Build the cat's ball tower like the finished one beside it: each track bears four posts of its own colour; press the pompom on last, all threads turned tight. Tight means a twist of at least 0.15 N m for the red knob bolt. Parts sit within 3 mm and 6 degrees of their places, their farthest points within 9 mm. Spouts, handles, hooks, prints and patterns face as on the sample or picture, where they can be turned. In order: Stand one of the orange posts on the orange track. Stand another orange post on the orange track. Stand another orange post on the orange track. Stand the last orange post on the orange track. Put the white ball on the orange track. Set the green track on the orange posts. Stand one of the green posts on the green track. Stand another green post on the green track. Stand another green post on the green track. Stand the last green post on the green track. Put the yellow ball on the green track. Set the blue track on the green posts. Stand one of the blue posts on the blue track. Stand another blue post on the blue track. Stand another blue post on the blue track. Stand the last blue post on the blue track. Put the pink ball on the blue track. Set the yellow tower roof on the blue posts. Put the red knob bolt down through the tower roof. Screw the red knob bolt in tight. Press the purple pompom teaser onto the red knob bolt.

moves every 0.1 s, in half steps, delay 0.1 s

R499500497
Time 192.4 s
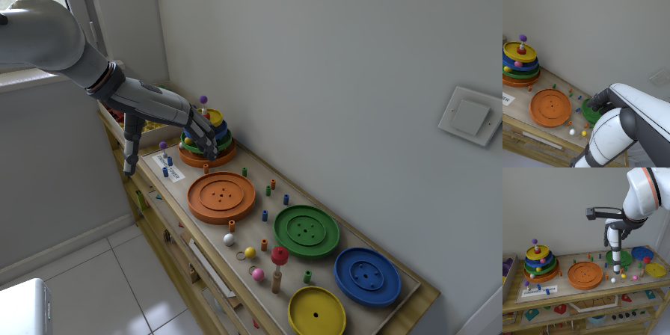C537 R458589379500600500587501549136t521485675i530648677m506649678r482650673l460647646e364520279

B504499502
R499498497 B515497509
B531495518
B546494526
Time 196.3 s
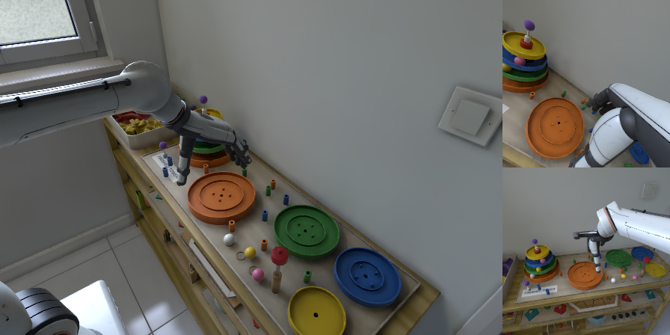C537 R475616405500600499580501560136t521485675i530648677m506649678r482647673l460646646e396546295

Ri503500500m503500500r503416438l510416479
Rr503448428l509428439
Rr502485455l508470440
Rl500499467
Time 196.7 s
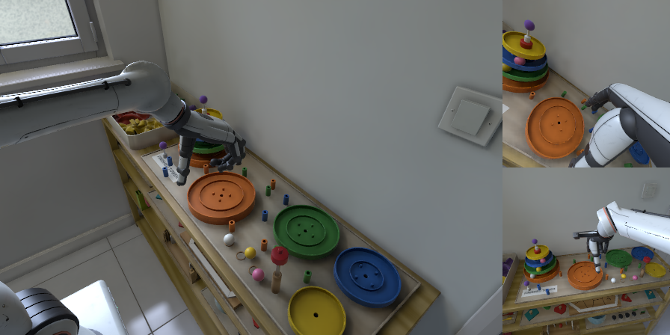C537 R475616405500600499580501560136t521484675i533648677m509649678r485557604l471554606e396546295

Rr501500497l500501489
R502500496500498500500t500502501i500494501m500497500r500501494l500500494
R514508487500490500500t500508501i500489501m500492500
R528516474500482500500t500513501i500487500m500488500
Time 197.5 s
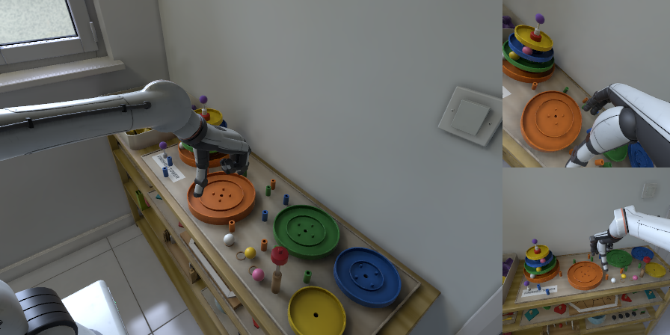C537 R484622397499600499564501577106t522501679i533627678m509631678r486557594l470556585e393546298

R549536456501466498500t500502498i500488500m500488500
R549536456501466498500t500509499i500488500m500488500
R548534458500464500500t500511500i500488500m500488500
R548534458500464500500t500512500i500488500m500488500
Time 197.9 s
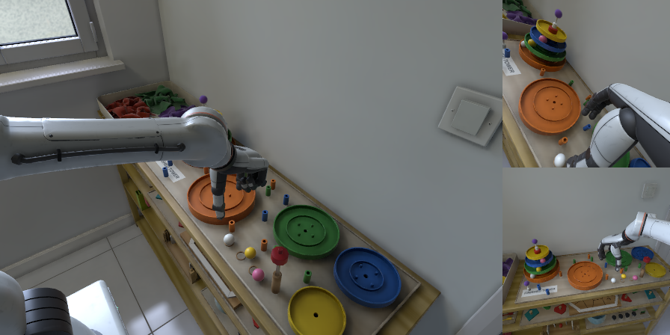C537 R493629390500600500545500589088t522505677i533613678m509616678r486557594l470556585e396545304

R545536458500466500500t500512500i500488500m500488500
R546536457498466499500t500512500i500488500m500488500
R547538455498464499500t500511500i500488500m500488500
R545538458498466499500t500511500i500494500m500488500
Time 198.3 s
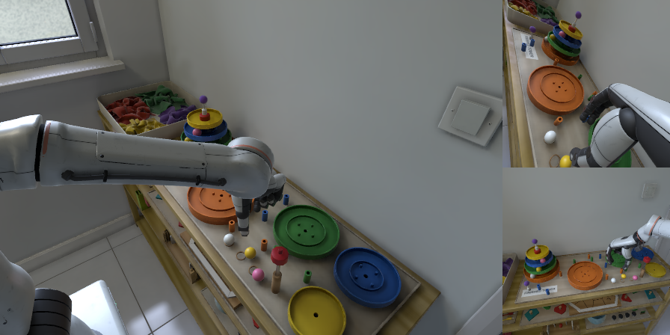C537 R504637379500600500517500599053t522522677i533595678m509598678r486557594l470556585e413545312

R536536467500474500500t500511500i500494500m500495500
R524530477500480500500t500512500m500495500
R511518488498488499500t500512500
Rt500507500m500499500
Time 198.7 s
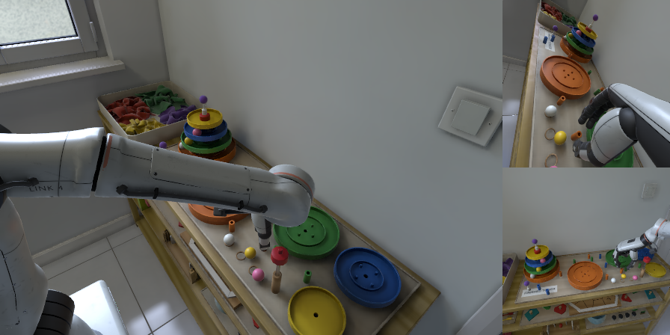C537 R511645373500600501498499600030t522537677i533587678m509589678r486557594l470556585e423547314

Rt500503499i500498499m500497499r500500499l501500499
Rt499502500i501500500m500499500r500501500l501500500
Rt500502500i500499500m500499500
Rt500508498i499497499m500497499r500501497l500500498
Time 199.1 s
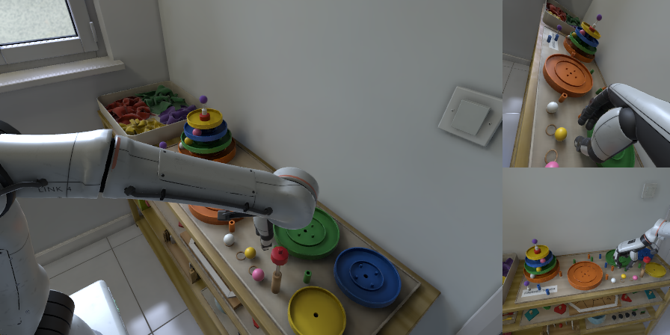C537 R511645373500600500497500600023t521542676i534586678m509586678r486557594l470556584e423547314

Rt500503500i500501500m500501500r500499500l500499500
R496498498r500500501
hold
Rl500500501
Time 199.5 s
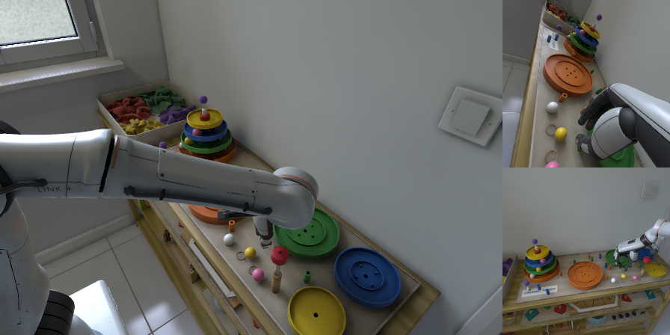C537 R511645373500600500497500600020t521546676i534587678m509587678r486557594l470555584e423546314

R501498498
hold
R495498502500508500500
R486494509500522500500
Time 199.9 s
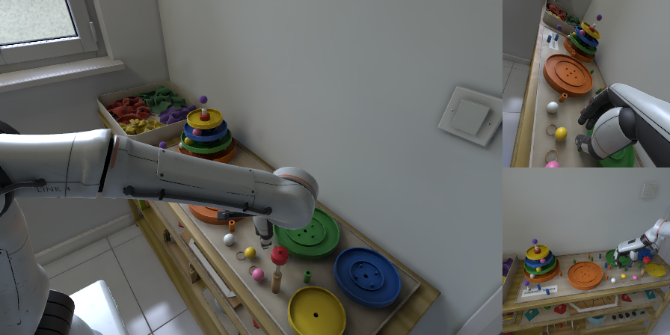C537 R511645373500600500500500600020t521546676i534587678m509587678r486557594l469555585e422546314

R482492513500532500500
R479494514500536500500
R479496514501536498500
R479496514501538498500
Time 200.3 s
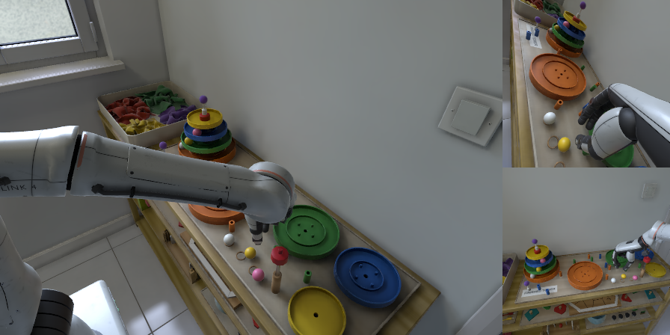C537 R507644376499600499522501598020t521546676i534587678m509587678r486557594l469555585e414545312

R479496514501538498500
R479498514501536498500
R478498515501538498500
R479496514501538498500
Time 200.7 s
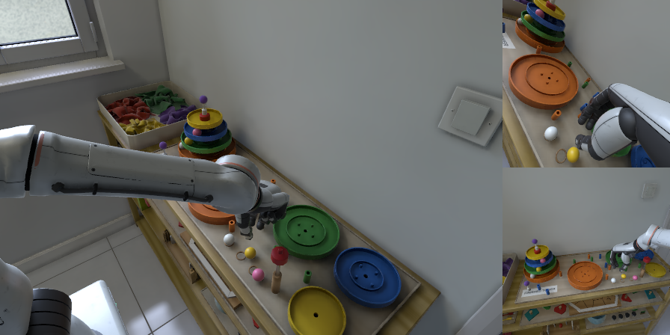C537 R502644379499600500552500585020t521546676i534587678m509587678r486557594l469555585e401545308

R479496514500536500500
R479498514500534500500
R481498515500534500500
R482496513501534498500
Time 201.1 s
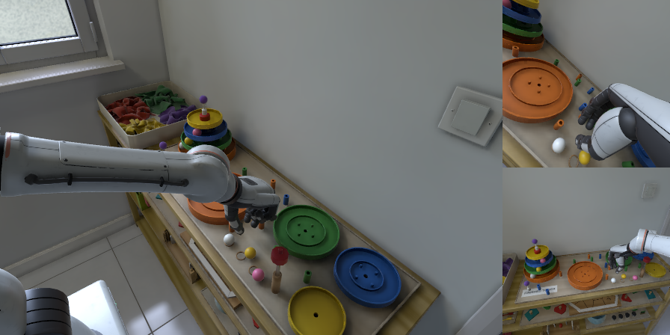C537 R498643382500600500573500569020t521546676i534587678m509587678r486557594l469555585e395545303

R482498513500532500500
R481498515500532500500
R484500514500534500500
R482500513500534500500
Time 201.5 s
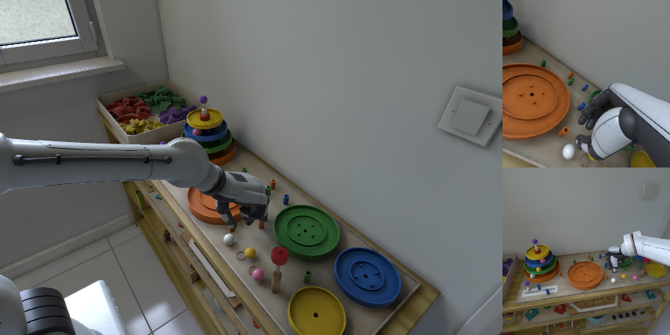C537 R494643385500600500587500549020t521546676i534587678m509587678r486557594l469555585e394546300

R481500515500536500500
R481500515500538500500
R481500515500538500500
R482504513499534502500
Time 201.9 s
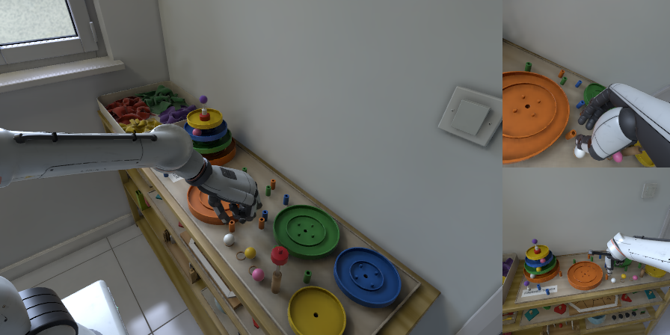C537 R490643389501600500597499522020t521546676i534587678m509587678r486557594l469555585e397546299

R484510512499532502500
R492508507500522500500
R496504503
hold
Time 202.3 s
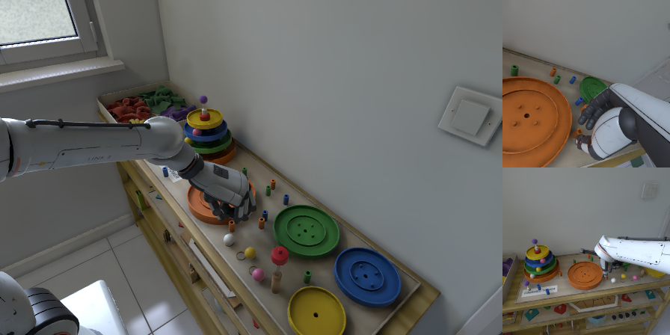C537 R488645390501600500600499506020t521546676i534587678m509587678r486557594l469555585e401545302

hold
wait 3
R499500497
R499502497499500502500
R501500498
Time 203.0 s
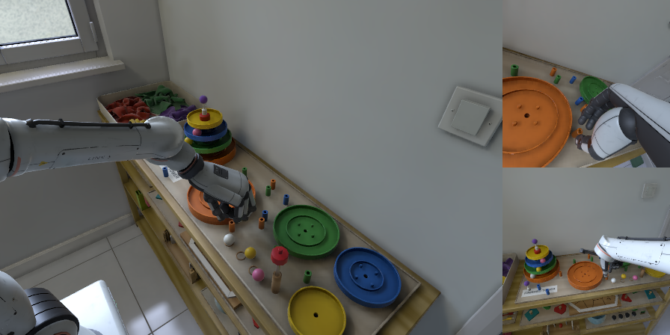C537 R488645390500600500600500507020t521546676i534587678m509587678r486557594l469555585e401545302

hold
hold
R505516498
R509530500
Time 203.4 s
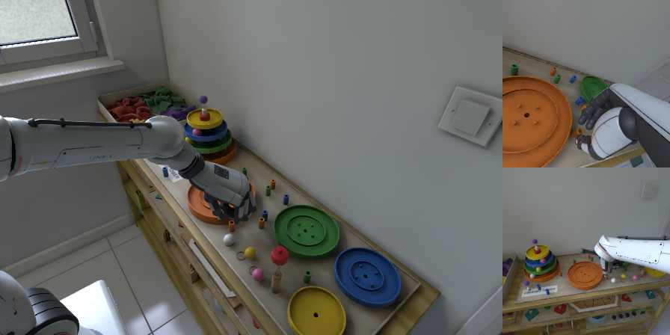C537 R488646390500600500600500507020t521546676i534587678m509587678r486557594l469555585e401545303

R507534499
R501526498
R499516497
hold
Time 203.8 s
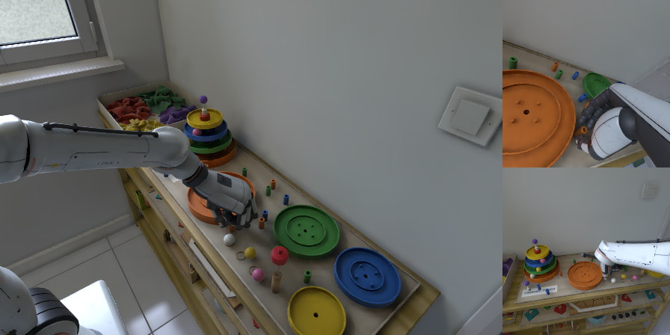C537 R489652390500600499600500507020t521546676i534587678m509587678r486557594l469555585e403545305

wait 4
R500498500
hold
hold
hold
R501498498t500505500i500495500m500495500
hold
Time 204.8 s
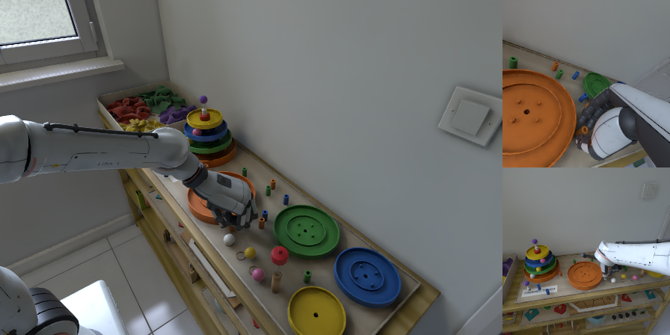C537 R489652390500600500600500507018t521547677i534586678m509586678r486557594l469555585e403545306

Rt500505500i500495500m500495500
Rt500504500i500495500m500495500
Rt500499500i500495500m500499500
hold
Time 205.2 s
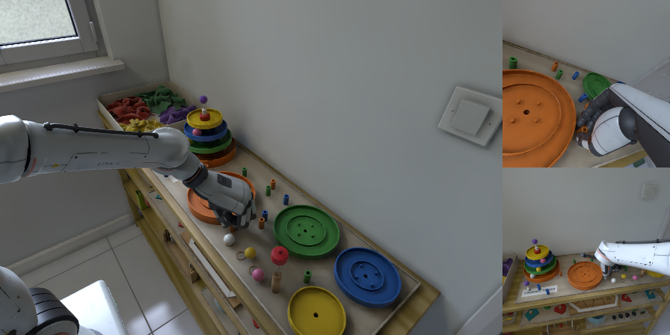C537 R489652390500600500600500507009t522550677i534580679m509581679r486557594l469555585e403545306

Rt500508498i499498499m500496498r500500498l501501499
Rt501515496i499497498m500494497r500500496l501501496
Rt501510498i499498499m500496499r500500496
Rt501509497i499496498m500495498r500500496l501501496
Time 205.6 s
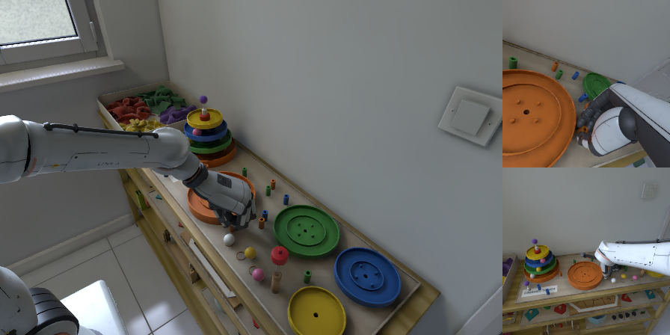C537 R489652390500600500600500507006t522552676i534579678m509581678r486557591l470556582e403545306

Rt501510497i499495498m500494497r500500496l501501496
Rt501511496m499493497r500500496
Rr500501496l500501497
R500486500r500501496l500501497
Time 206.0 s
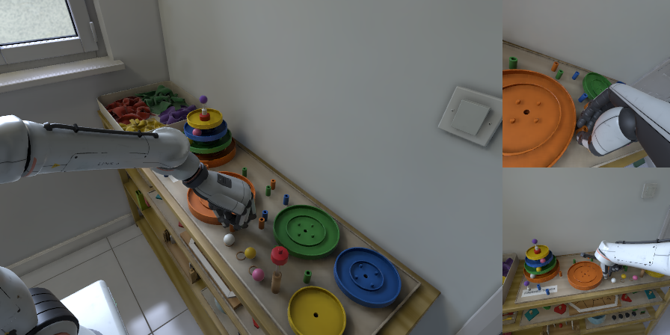C537 R489652390500600500600500507005t522553676i534579678m508581678r486558586l470557577e403545306

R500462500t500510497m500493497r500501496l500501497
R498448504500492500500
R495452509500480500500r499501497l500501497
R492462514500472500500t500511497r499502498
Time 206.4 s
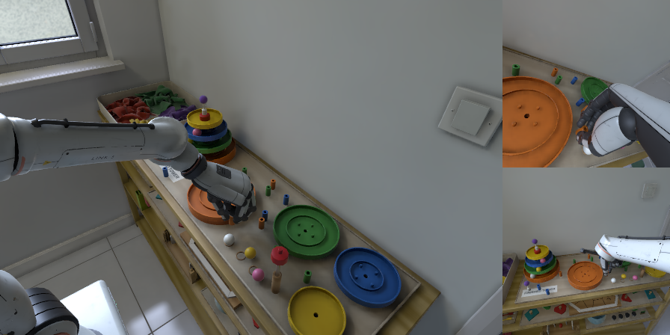C537 R489643392500600500599500513005t522553676i534579678m508581678r486559581l469559574e400545302

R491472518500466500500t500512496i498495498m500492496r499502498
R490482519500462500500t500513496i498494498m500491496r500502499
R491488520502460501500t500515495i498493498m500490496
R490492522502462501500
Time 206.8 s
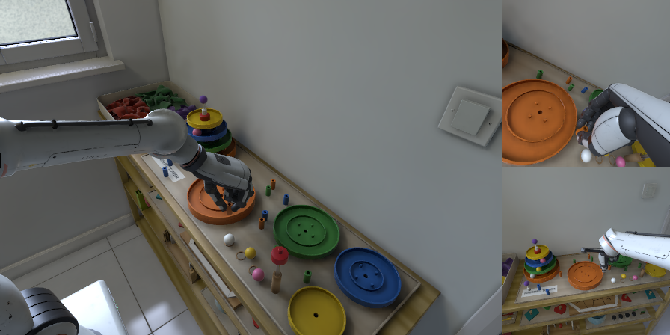C537 R487639395500600499593500536005t522553676i533579678m509581678r486561580l469559572e398546300

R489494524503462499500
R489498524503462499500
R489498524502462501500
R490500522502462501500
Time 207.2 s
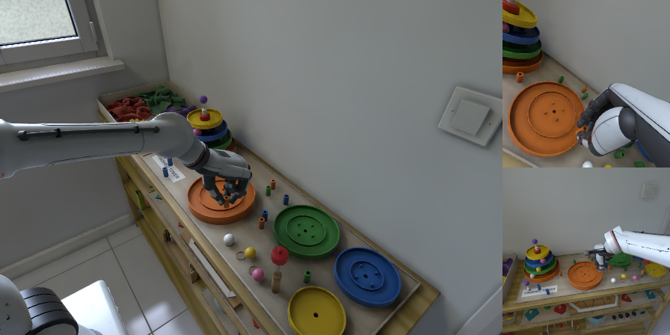C537 R484638402501600499576500565005t522553676i533578678m509581678r486561580l469559572e398545300

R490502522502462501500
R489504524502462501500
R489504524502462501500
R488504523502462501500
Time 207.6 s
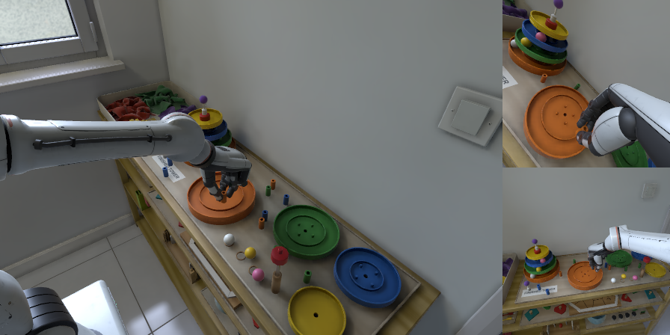C537 R482638407501600499554500584005t522553676i533578678m509581678r486561580l469559572e400545304

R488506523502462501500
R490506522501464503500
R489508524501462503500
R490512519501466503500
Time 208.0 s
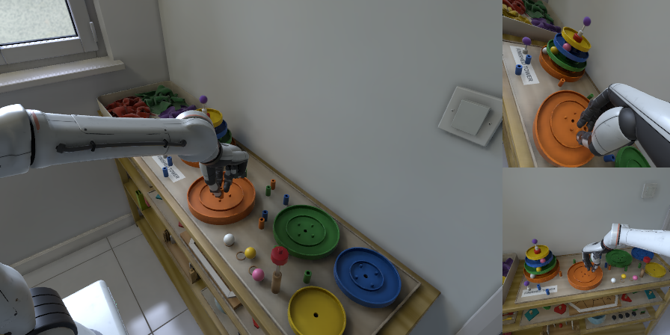C537 R480640412501600499528501596005t522553676i533578678m509581678r486561580l469559572e405545309

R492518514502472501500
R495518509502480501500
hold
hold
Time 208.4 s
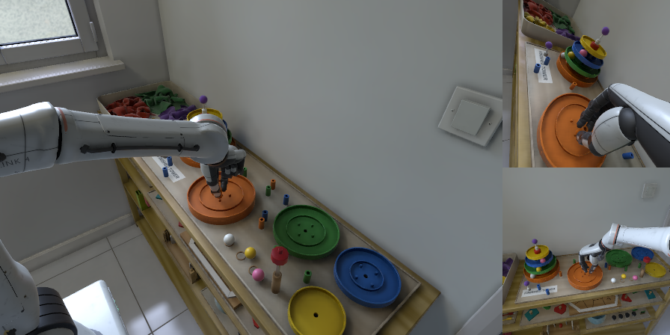C537 R479643415501600500513500599005t522553676i533578678m509581678r486561580l469559572e409545313

Rt498512496i499495498m499491496
Rt498509497i499497499m499492496
R498500499502500501500
Rt499510497
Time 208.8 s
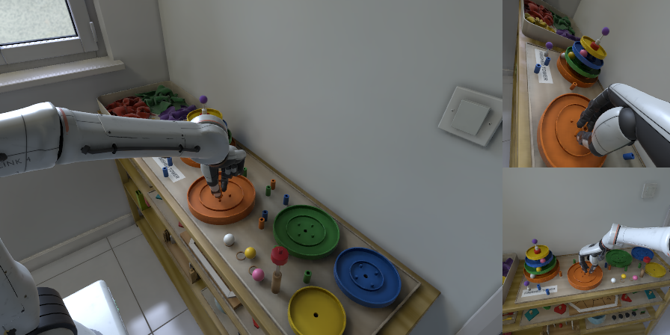C537 R478643415501600500513500599005t521553676i533578678m508581678r486561580l469559572e409545313

R501504498m500493497
R501510498
R499514497
R499516497t499511496i500496498m500492496
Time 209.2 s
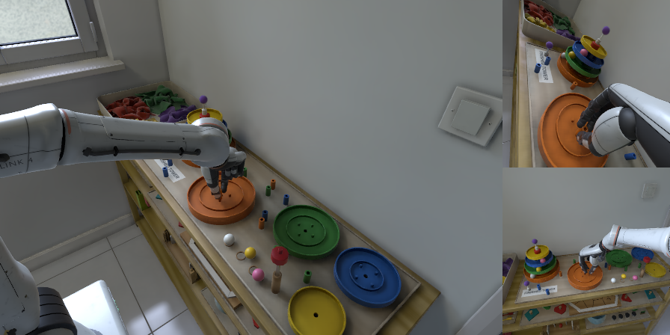C537 R478645415500600500513500599005t521553676i533579678m508581678r486561580l469559572e409545313

R499516497t499512496
R499516497
R498516495t499514496i499496499m500491496
R500516496t499515495i498495499
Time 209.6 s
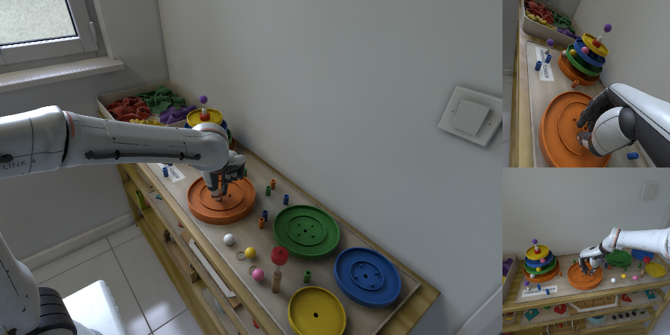C537 R478647415500600501513499599005t522553676i534578677m508580677r486561580l469559572e410545314

R499514497
hold
R498510499497500501500
hold
